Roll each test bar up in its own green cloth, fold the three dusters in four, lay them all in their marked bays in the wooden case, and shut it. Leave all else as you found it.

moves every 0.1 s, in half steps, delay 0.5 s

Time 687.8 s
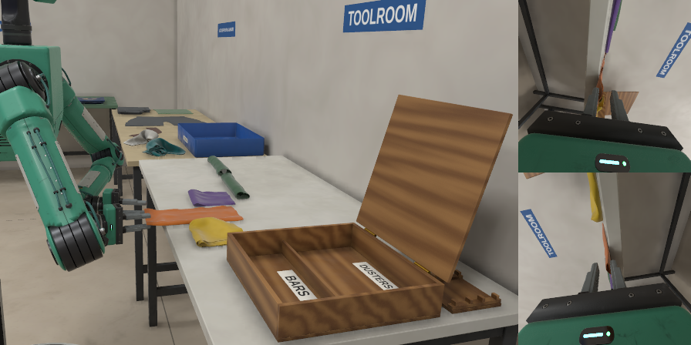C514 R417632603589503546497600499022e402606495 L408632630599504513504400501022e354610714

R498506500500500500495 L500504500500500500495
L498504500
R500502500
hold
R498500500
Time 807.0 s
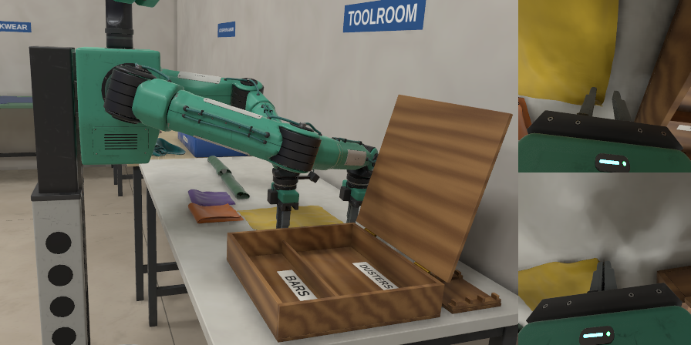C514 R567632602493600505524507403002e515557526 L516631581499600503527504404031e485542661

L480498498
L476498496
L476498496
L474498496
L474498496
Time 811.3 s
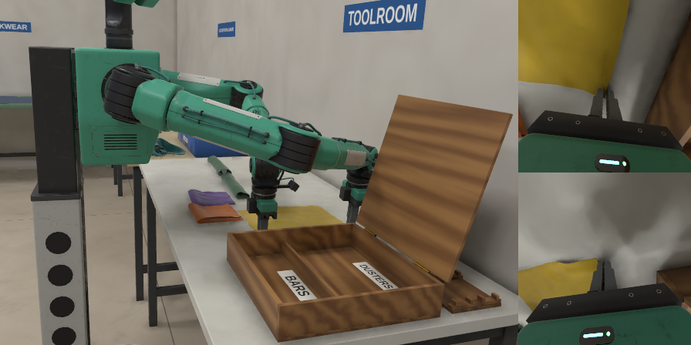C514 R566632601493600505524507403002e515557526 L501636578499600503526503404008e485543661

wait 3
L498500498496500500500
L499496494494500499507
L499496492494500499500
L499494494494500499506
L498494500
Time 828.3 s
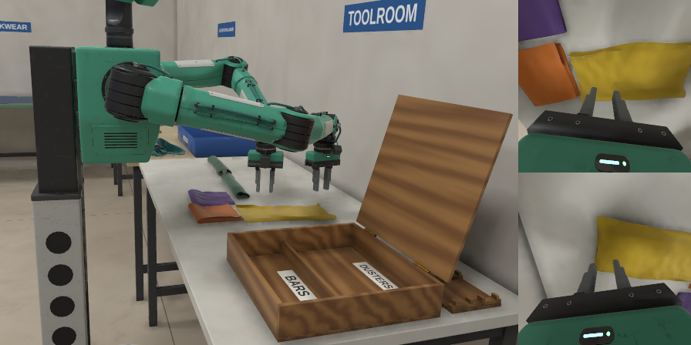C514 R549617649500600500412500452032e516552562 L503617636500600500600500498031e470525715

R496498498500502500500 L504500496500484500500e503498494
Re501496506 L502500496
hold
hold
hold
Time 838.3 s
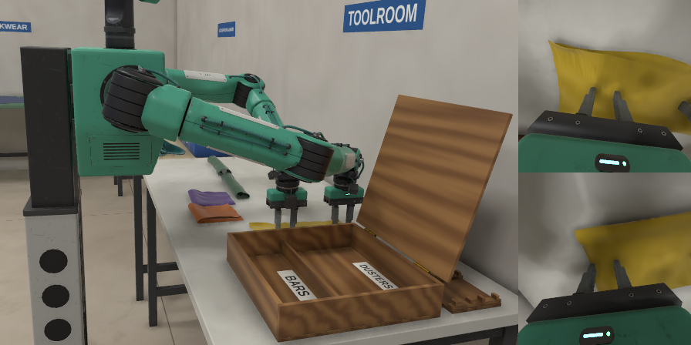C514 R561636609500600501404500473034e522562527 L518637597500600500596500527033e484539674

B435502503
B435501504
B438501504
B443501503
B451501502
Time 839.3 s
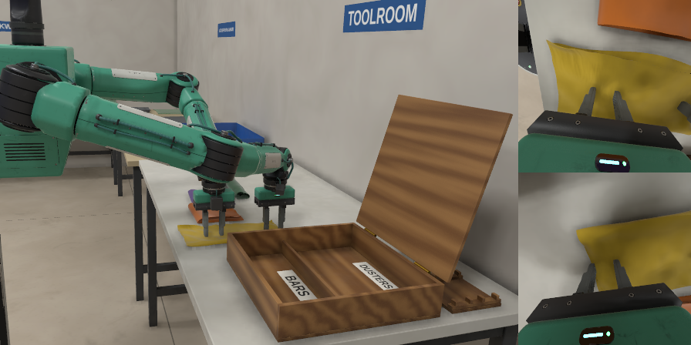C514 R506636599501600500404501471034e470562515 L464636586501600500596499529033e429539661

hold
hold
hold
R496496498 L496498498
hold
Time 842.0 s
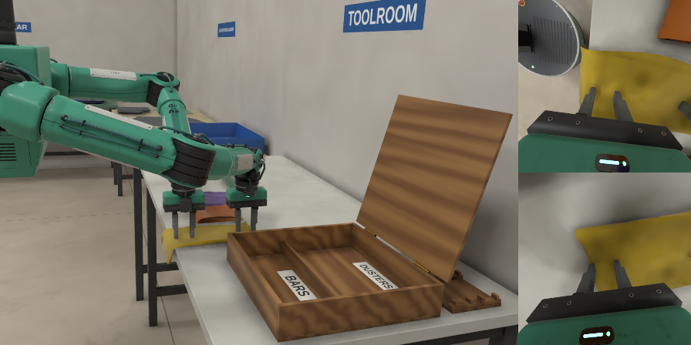C514 R489636594500600500405500470034e458563507 L446636580500600500595500530033e416539658

hold
hold
hold
hold
hold
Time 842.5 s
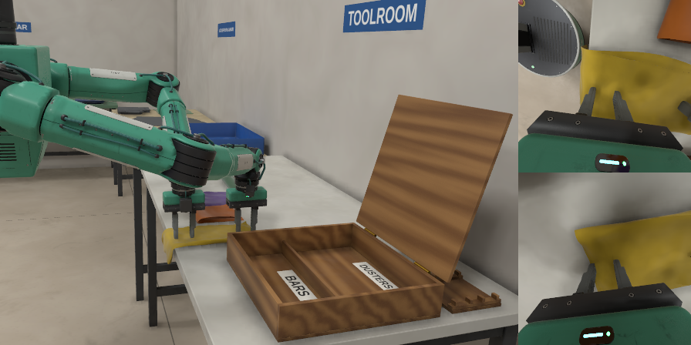C514 R489636594500600500405500470034e458563507 L446636580500600500595500530033e416539658

R498484498500500500503 L498484500500500500503
R498466498500500500506 L498470500500500500507
R498454500 L498460498
R496450498500500500505 L496458498500500500511e499472506
R491452489502500500500e509474483 L492458505500500496500
R484456475504500498505e507478461 L487458511497500492506
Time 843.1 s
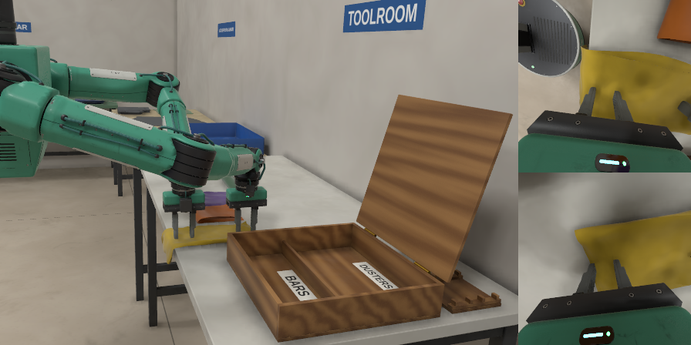C514 R489636594500600500405500470034e458563507 L446636580500600500595500530033e416539658

R472456458508500495500 L475458516495502488500
R461460443512500495505 L468460521494502482504
R452462434516500495500 L464462523494502478500
R446466435518498494505 L464466523494502474505
R443474445518498494500 L466474519494502474500
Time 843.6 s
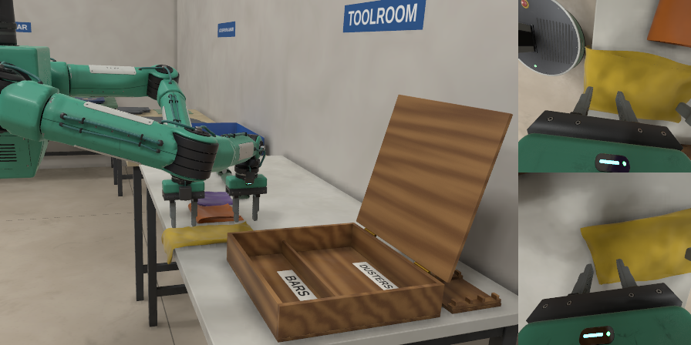C514 R488626593500600501405501470045e460558504 L446627581501600500595499530044e415533660

R442482457517500492504 L467482515494502474505
R441492469513500487500 L473494510500502474500
R440500479508500481504e486506459 L476502506506500473505
R440504481508500475500e487508469 L480506504507500471500
R438506481507500471504e488512473 L480510504509500471505
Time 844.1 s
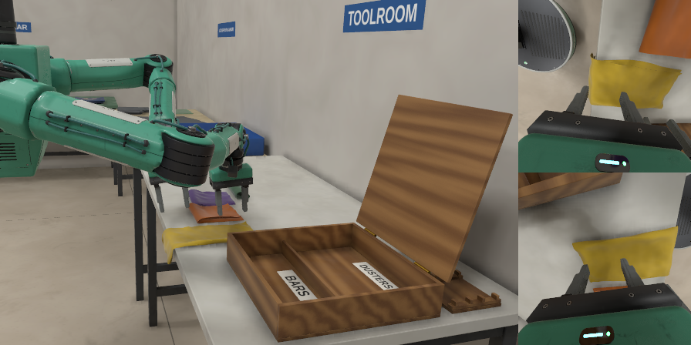C514 R478615578506599513405509470060e459555479 L438617586519598494594484529059e408525672

R434508482509500469500 L482512502509500469500
R434508484509498469504 L482514502509500469505
R438508483509500467500 L484514501511500469500
R442508485509500467504 L486514499511500469500e523542460
R451510488509500467500 L486516497509500469500e522542458
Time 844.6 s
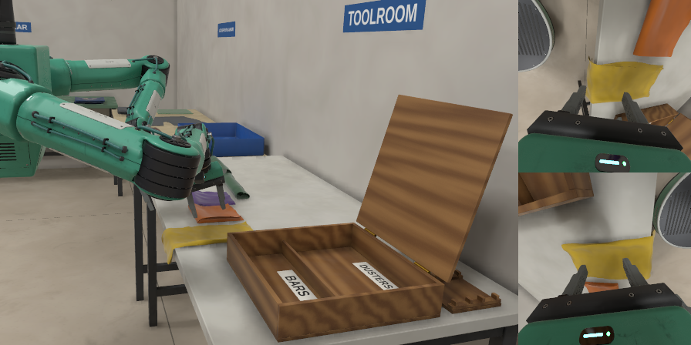C514 R462613570520595524408527472068e454557464 L432615589542590495588460527069e405528676

R457510490509500467500 L486520497509498469500
R463514491509500469500 L488522499509498469500
R467518493509500469500 L490522499509500469500e503568472
R471524495509500469500 L490522497509500471500e490582483
R474528496509498469500 L488524499507500471500e483584487
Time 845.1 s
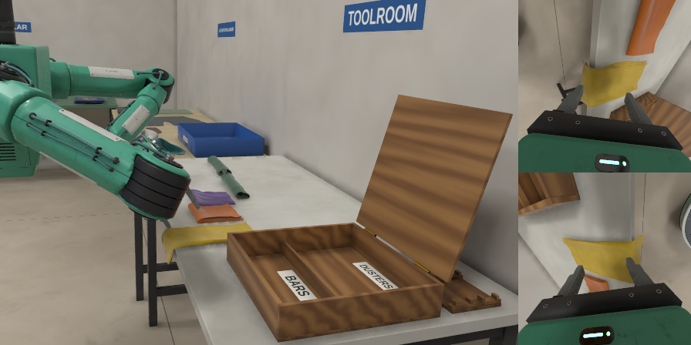C514 R446616565547582532420555476080e450565460 L428619589566575502573435522079e410538669

R478532496509498469500 L488524499507500471500e481578488
R480532496509500471500 L490522499509500471500e477574490
R482530498507500471500 L490522499509500471500e475570490
R484528497507500471500 L490520499509500471500e473564490
R486524497507500471500 L492520499509500471500e469562493
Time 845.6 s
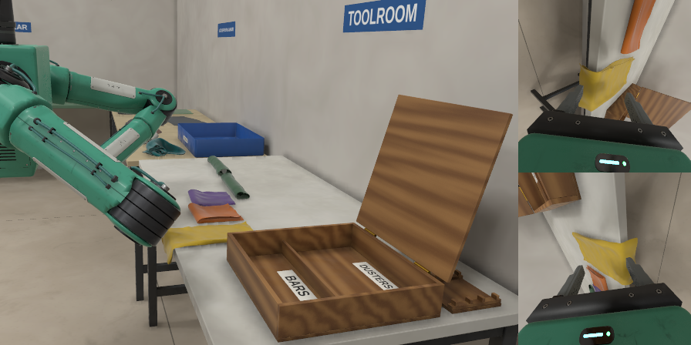C514 R437620562568562539439577482080e445578461 L425625588584553508551416516079e412556660

R488520497509500471500 L492520499507500471500e454570506
R490520499509500471500e474534504 L490518499508500473500e445570515
R490518499509500471500e463540495 L490514501508500475500e449560511
R490516499507500471500e459538490 L492512501506500479500e462544505
R490516499508500475500e461534489 L494510499505500484500e472530502
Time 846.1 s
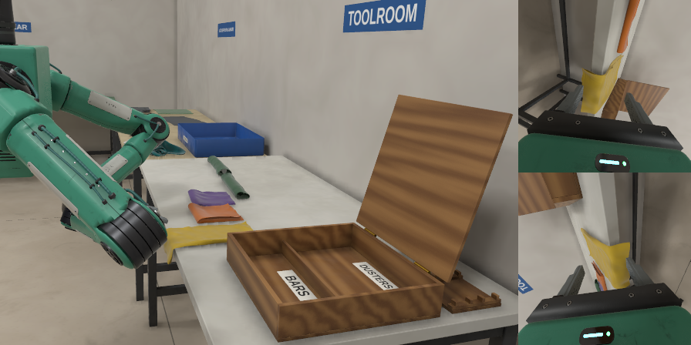C514 R432629561581539543463592488080e439589463 L422631587595528511527404508079e406576657

R494512499506500479500e474524496 L496504498503500490500e484516501
R494510499505500484500
hold
hold
hold
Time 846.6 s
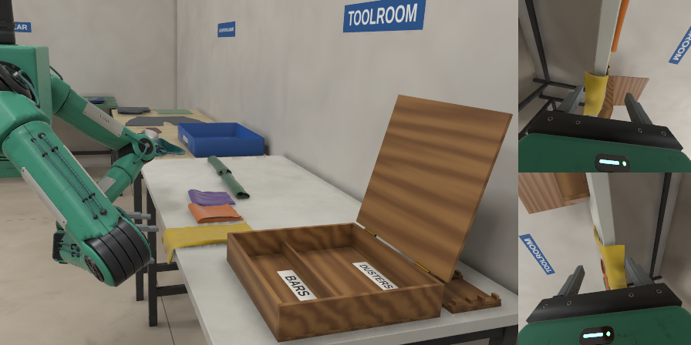C514 R429634561588512545488599496080e431598464 L420636587599504513504400501079e394592658

hold
R502504500 L500504502e493504507
R504510502 L502510504e485508511
R504514504 L505514506e481512514
R504514504 L505514506e481510514
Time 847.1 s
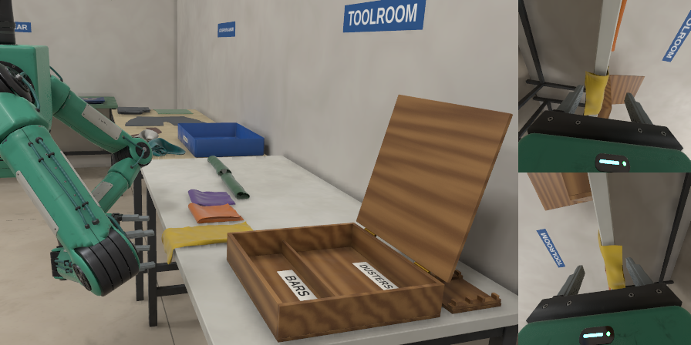C514 R428637561589500545500600500080e427602464 L420637587599500513500400500079e392594658

R508512503 L507512505e481510514
R510508503 L509508505e483506514
R516504505 L514504505e485504513
R523500506 L521500506e487500515
R529498507 L529500507e484502520
R535498509 L535498509e480504522
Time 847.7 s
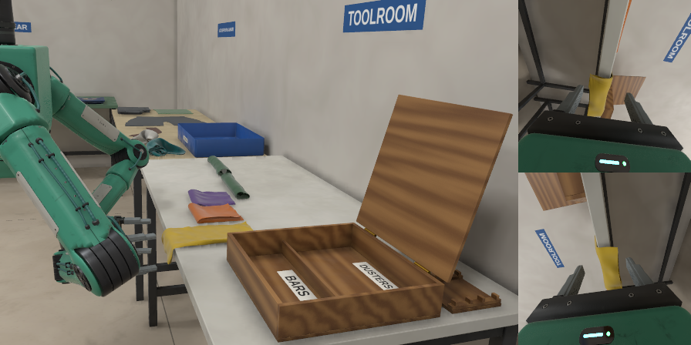C514 R430640561589500545500600500080e427603464 L421640588599500513500400500079e388596660

R537498511 L535498509e476506520
R533498509 L533498509e476506518
R525498506 L527498508e481504514
R516498505500500500497 L517496507e485504511
R508492501500500498497 L508490501e485504509
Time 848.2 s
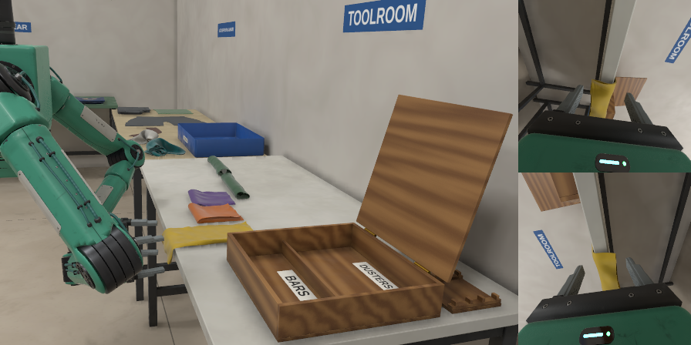C514 R435641563589500545500600500080e428601465 L427641590599500513500400500079e384598664

R502486500 L500486500500500500497e487504509
R498482500500500500500 L496484500e493500509
R498482500 L496484500
R498488500 L500486500
L500494500
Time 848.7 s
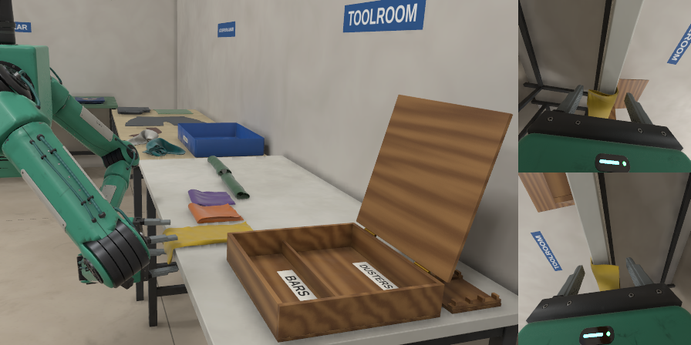C514 R443641565589500545500600500079e431599466 L435641592599500513500400500079e378600668

hold
hold
hold
hold
R498496500 L498496500
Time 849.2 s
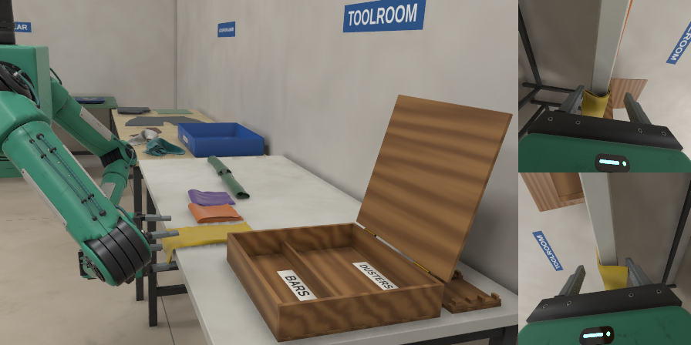C514 R444637565589500545500600500077e432598465 L435638592599500513500400500076e377600670

R498494498500500500496 L496494500500500500496
R494494499 L494494499
R488496497500500500493 L490498497500500500496
R484498497 L484498495
R482500496500500500496 L482498496500500500496
R482498496 L482498496
R484498497500500500495 L484498495500500498495e484510501
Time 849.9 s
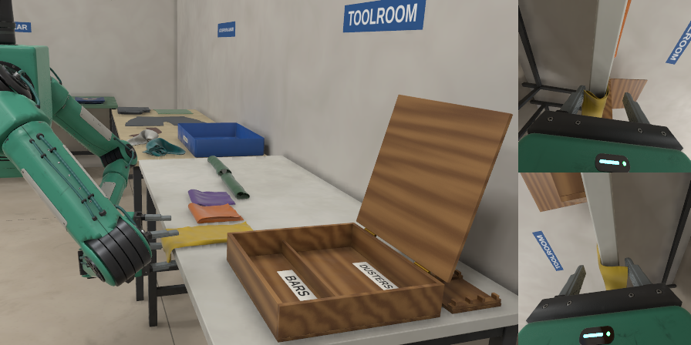C514 R444637565589500545500600500073e432597465 L435637592599500513500400500072e377600670

R486498497 L486498497
R484498497500500498494 L486500497500500500494
R484498495 L484498495e486508503
R484496495500500500493 L482496496500500500493e480510504
R484494495 L482494498e484508503
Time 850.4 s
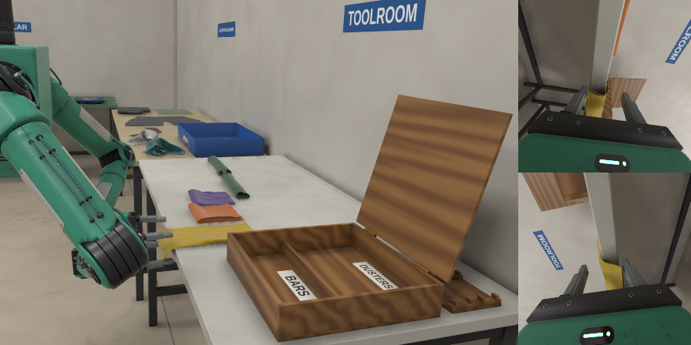C514 R440637564589500545500600500060e431599464 L431637591599500513500400500060e375601670

R486494497 L486494497
R490496499
hold
L498498500
hold
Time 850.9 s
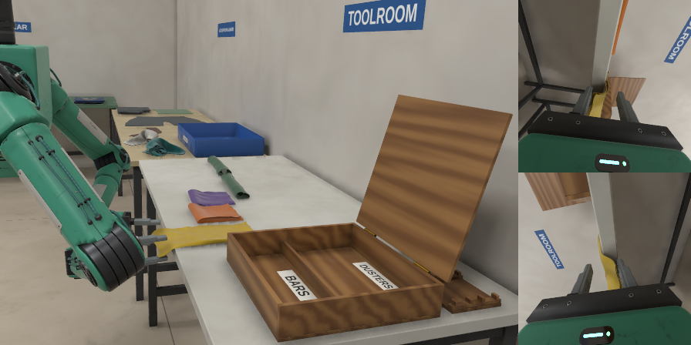C514 R436636563589500545500600500047e429600464 L427637590599500513500400500047e371604670

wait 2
R494496499500500500495 L494496499500500500495
R490492497500500500489 L490492499500500500490
R488488497e504496502 L488488497
R490486497500500500497 L488486497500500500496e486506505
R490486499 L490486497e484506505
